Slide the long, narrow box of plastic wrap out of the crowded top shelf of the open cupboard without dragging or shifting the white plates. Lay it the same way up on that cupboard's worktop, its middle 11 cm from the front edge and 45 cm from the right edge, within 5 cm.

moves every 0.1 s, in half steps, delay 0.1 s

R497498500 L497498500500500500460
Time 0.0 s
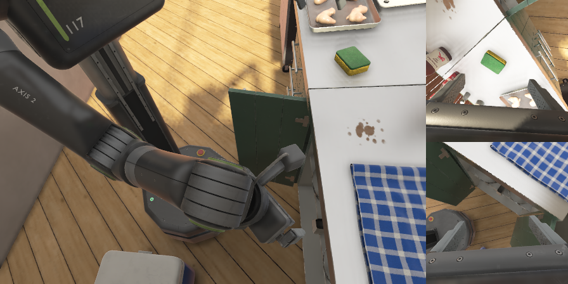C555 R510616285537590523555498417110e435598310 L554596410543590497442530575110e523534483

R494500501 L498498499498496499460
R490502500 L502498494494492498460
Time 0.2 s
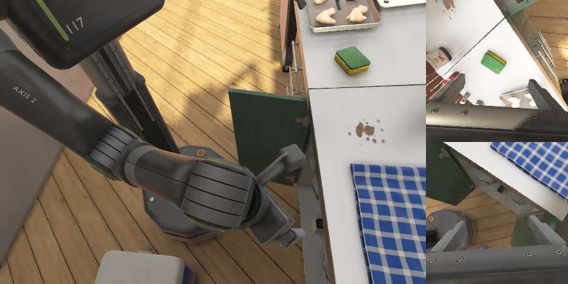C555 R510616285537590523555498417110e435598309 L554596410543590497441530575110e523534483

R484506501 L509500485487486497500
R477512500501502498500 L515502477481478498500
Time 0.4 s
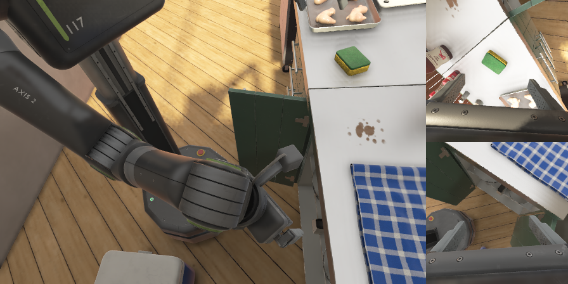C555 R509617285537590523555498417110e434598310 L555596409543590496439533572108e523537483

R469516501 L521506466476468499465
R460518502501504498500 L524510453470460500500
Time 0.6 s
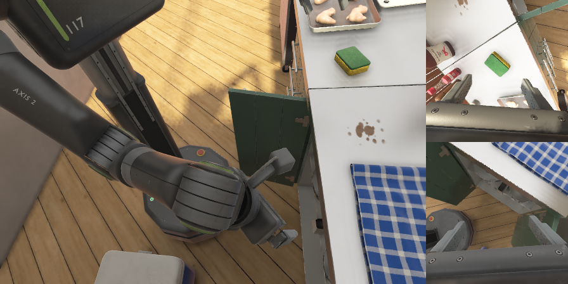C555 R507619285537590523555499416110e432599310 L558597406544589493432538562079e522543482

R455524503 L522512439465456503500
R446526504501504498500 L520514432464456508500
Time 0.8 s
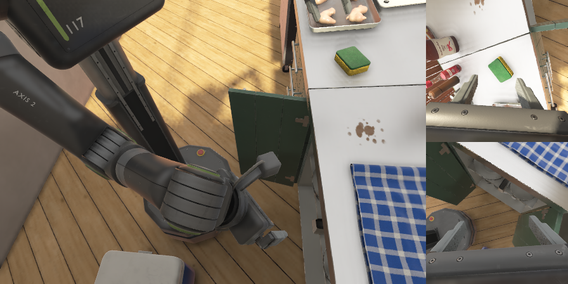C555 R503621286538590523553499415110e429602312 L560599400545589489423545545066e521556478

R440528507 L514516423464456510500
R434528507500504500500 L509518413465456513500
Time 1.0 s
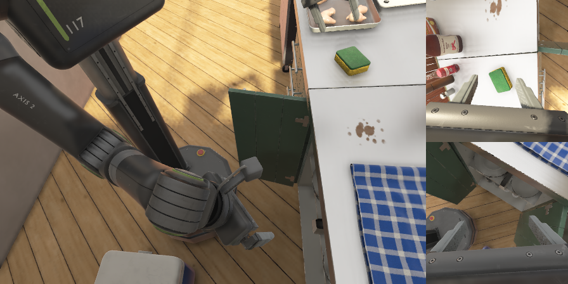C555 R497624286539589522552499415110e424605314 L563601392544589485415546525066e520570470

R433526509500504500500 L502518406465456519500
R433524512500504500500 L494518397467456523500
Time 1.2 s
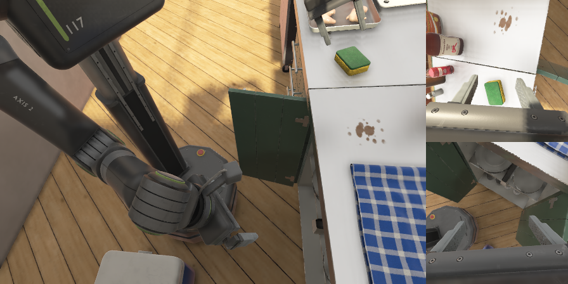C555 R490627287539589522551498414110e418607317 L564603382541589480410543504066e519582459

R432522513500504500500 L486516391471458525500
R431520515499504502500 L480514389472462526500
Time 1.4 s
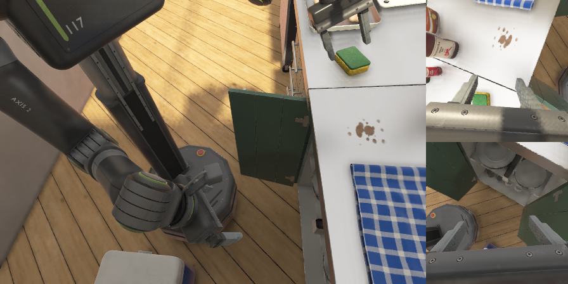C555 R482630289540589521549498413110e412610320 L563605370537590476407533484066e518592444

R429518516 L472514388475464529500
R430516519497502500500 L467514389480466530500
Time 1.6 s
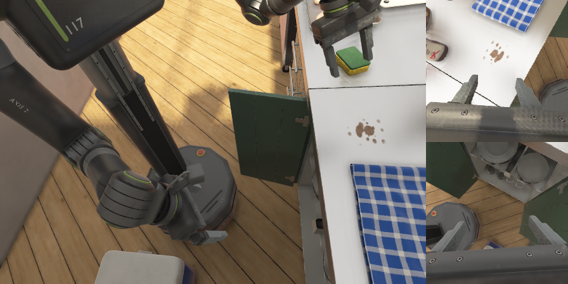C555 R475632290540590520548498412110e405612324 L561607358531591471408521468066e516598429

R430514519497502500500 L461512390484468531500
R430512519499502502500 L456512393487468530500
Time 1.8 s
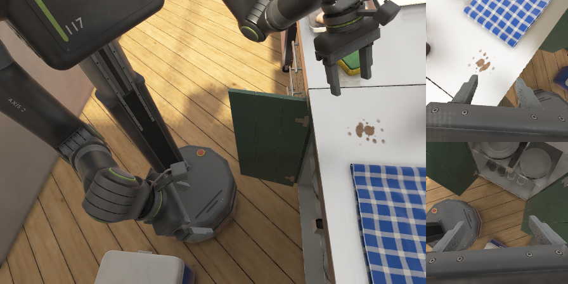C555 R467634292540590518548497412110e399613328 L557609345524592468411507455066e513601415

R430510522498502503500 L452514395491468528500
R431506525498502503500 L448516397495468529500
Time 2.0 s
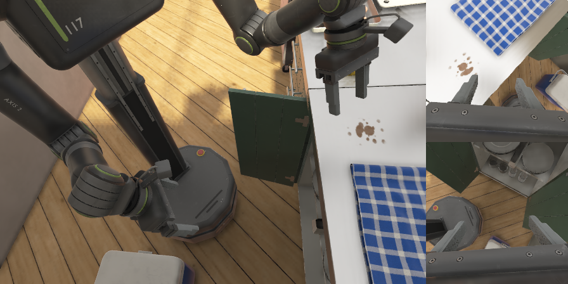C555 R460635294539590517547497412110e392614332 L553610333517593467417495444066e509602402

R431504525499502504500 L444522402498468529500
R432502526498500503500 L441532409502466527500
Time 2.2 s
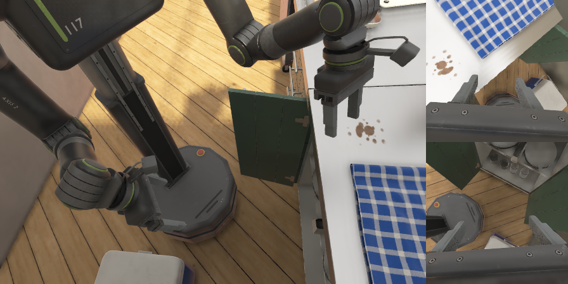C555 R452636297538591516546496411110e386614336 L547612322510594468426485434066e505602390

R432498529498500503500 L441544417508462526500
R433496532498500503500 L442556428513460523500
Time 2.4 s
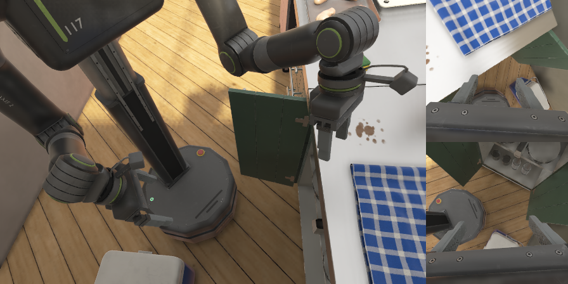C555 R445636300537591515546496411110e379613340 L540617312504595470438480425066e499600380

R436494531498498503500 L449574445517460518500
R440492529498498506500 L454592465519458512500
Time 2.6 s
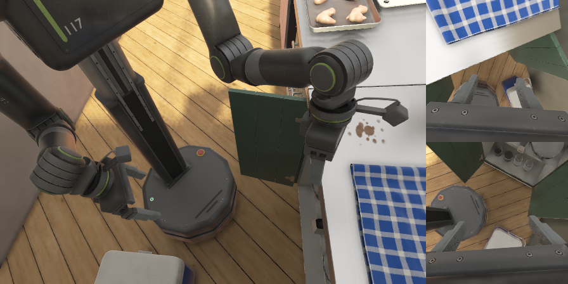C555 R437635303536592514546495411110e373612344 L534624304501597477452480415066e494598372

R448490528 L464600488521460506500
R455490526498498503500 L475604509519464502500
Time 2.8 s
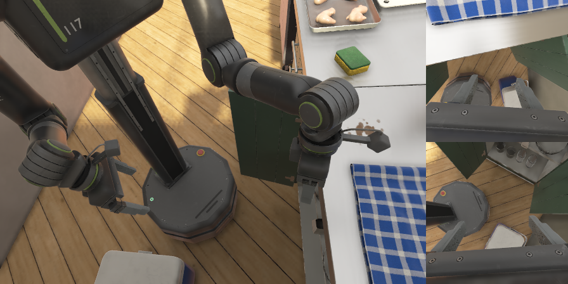C555 R431634306534593514547496412110e367610348 L529635300500599485467486407066e490597368

R463490522 L486594522517470498500
R471492521499500502500 L492576527514478498500
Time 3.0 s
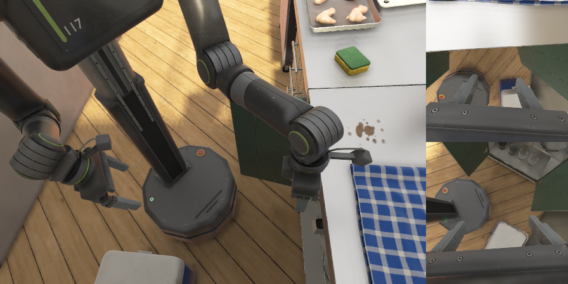C555 R426633308533593513548495412110e362608351 L527646302501600492480493402066e487597367

R478494516500500503500 L495556524510486497500
R485496509 L498536519505492496500
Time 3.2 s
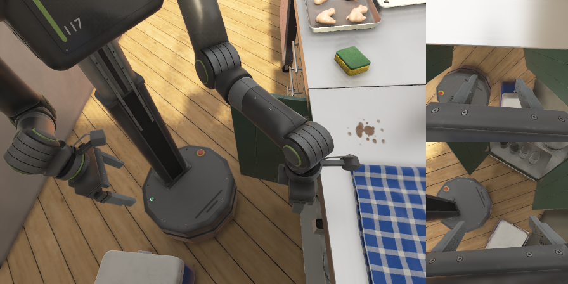C555 R423633310533594513547495412110e359606353 L526654304502600498487498401066e486598367

R492496507 L499518512503496500500
R496498505 L501506506500498500500
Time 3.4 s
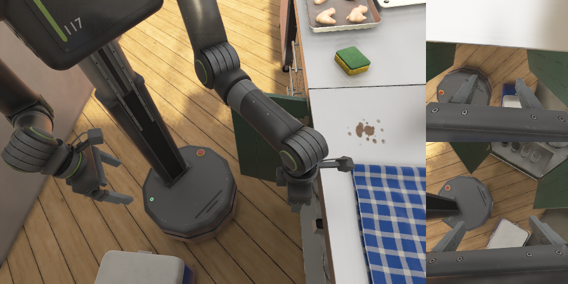C555 R422632311532594513548496412110e357606354 L526658306503600500489500401066e485598368

hold
hold
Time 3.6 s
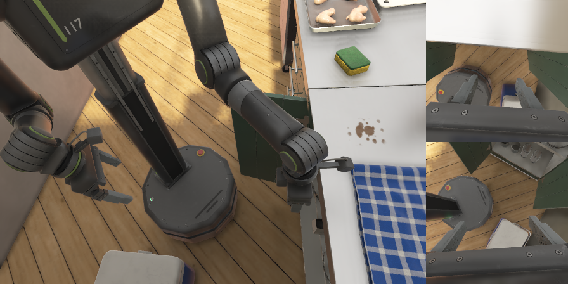C555 R422632311532594513548496412110e357606354 L526658306503600500490500401066e485598368

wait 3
R500498503 L498496503
R499498504
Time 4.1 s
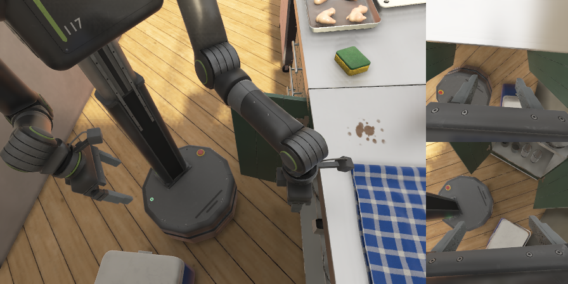C555 R422632311532594513548496412110e357606354 L526658306503600500490500401066e485598368

hold
hold
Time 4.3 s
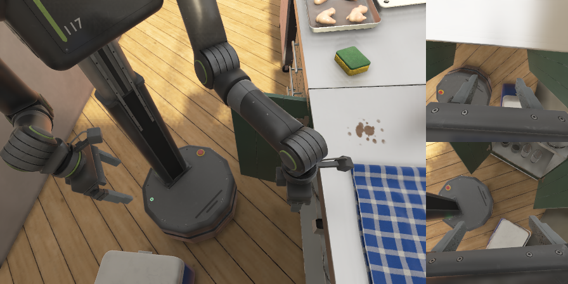C555 R422632311532594513548496412110e357605354 L526658306503600500490500401066e485599368

hold
R500502503 L500500503
R500506503e507510500 L500506503e504506498
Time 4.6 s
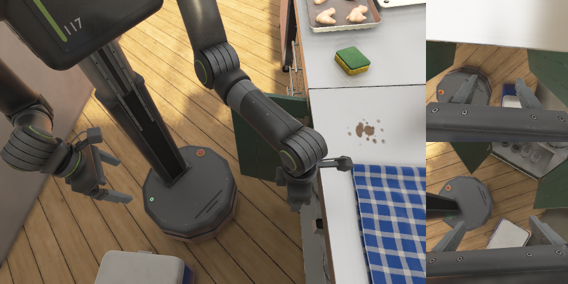C555 R422632311532594513548496412110e357605354 L526658306503600500490500401066e485599368

R499514502e506518499 L500514503e504514498
R499522502e504526498 L500520503e502522497
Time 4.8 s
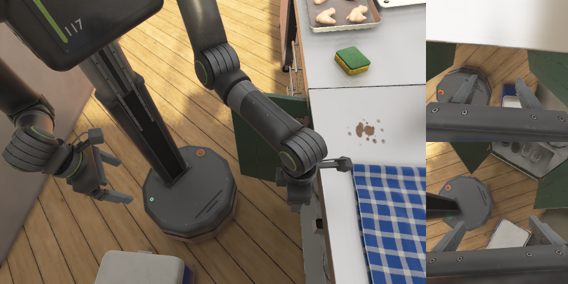C555 R422633311532594513548496412110e357606355 L526659306503600500490500401066e485599368

R499528502e504532498 L499526502e502528497
R499534502e504538498 L499534502e502534497
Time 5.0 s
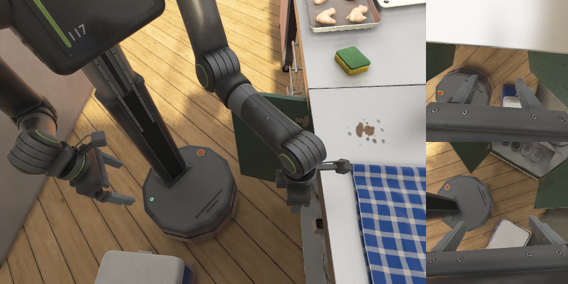C555 R422636311532594513548496412110e357608355 L526662306503600500490500401066e485602368

R499542502e504540501 L499542502e502538497
R499548502e502540504 L499548502e504538498
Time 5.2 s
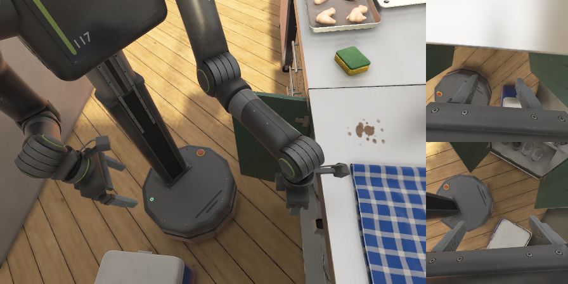C555 R422641311532594513548496412110e357612355 L526666306503600500490500401066e485605368

R500544503e503540502 L500544503e504538498
R500540503e504540501 L500540503e504538498
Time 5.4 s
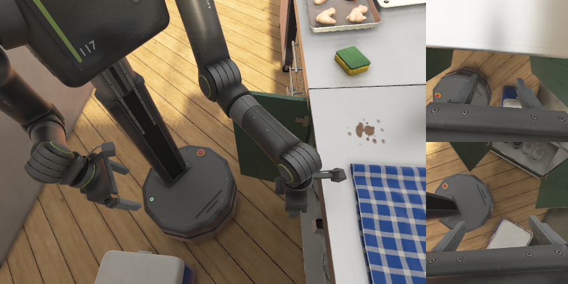C555 R422646311532594513548496412110e357617355 L526672306503600500490500401066e485610368

R499538502e503540500 L499538502e502538497
R499536502e502542497 L499534502e502538497
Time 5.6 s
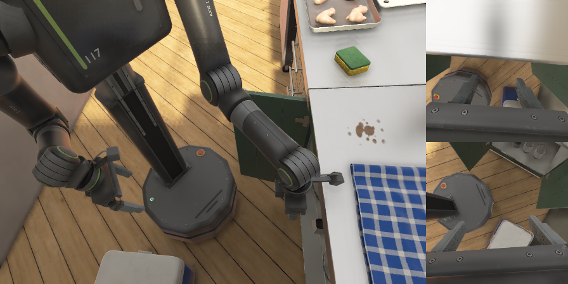C555 R422651311532594513548496412110e358621356 L526676306503600500490500401066e485614368

R499536502e502542497 L499536502e502538497
R499538502e504542498 L499538502e502538497
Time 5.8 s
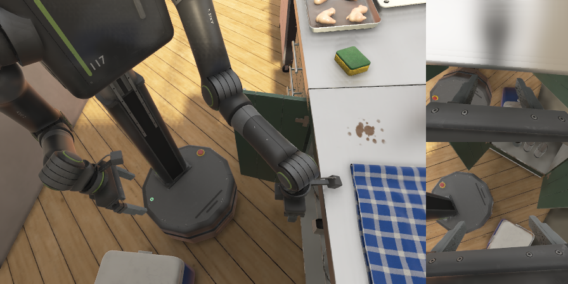C555 R422655311532594513548496412110e357625356 L526680306503600500490500401066e485619368

R499538502e504542498 L499538502e502538497
R499540502e503542500 L500538503e502538497
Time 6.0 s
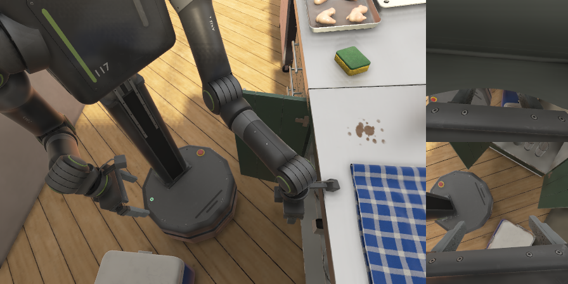C555 R422659311532594513548496412110e357630356 L526685306503600500490500401066e485623368

R499538502e504542498 L500538503e504538498
R499540502e504542501 L500540503e504538498
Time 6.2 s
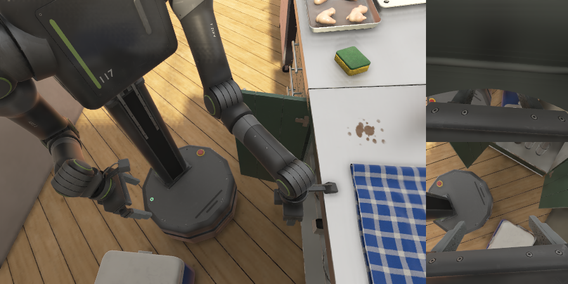C555 R422664311532594513548496412110e357634356 L526689306503600500490500401066e485627368

R500538503e504542501 L499538502e502538497
R500538503e504542498 L499536502e502538497
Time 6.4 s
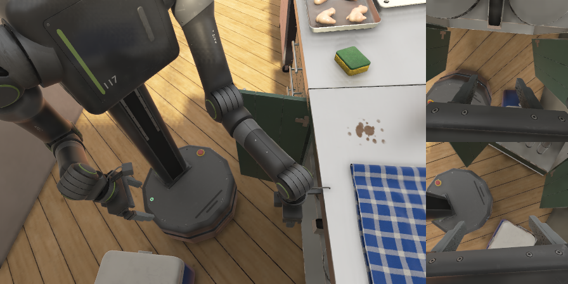C555 R422668311532594513548496412110e357638356 L526694306503600500490500401066e485632368

R499536502e502542497 L499536502e502538497
R499536502e502542497 L499536502e502538497
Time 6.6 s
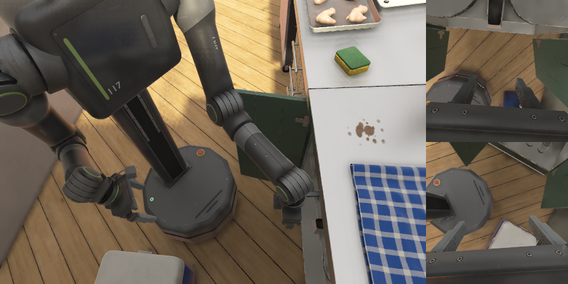C555 R422673311532594513548496412110e358643356 L526698306503600500490500401066e485636368

R499540502e503542500 L499540502e502538497
R500540500e503542500 L500540503e504538498
